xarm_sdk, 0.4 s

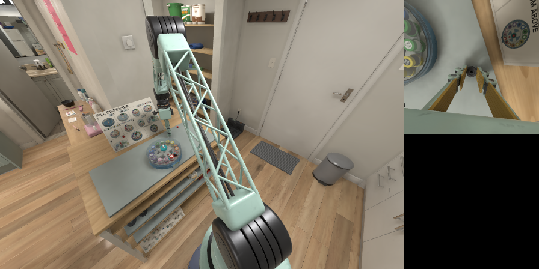R 865 -269 44, 0 0 -100, 89 -46 0, 32. Base. Camera 41 150 746, 55 -54 -64, -70 -71 0
arm.set_servo_cartesian([865.2, -268.5, 43.8, -180.0, 0.0, 62.5])
arm.set_gripper_position(157)
base.move(0.0, 0.0, 0.0)

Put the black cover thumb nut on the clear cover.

arm.set_servo_cartesian([864.5, -267.8, 58.8, -179.9, 0.0, 63.5])
arm.set_gripper_position(133)
base.move(0.0, -0.1, 0.0)
